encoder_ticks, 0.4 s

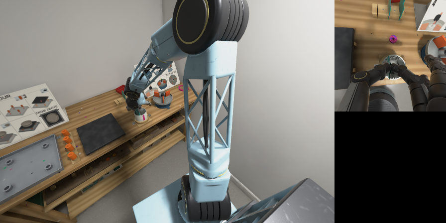R joints 25 19 35 123 123 -21 -41, 709 33 148, 48 -6 -87, 9 -99 12, 0, tips 0 -10 174, 30 96 176, 0 9 177, -30 97 176. Torso joints 452. Base. Camera 12 164 757, 63 -34 -70, -48 -88 0
2330,2269,2447,3442,3450,1809,1587,0,0,-10,174,30,96,176,0,9,177,-30,97,176,452,0,0,2048

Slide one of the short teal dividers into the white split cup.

2274,2293,2385,3454,3355,1838,1686,0,0,15,160,30,95,176,0,-33,149,-30,97,176,452,0,0,2048
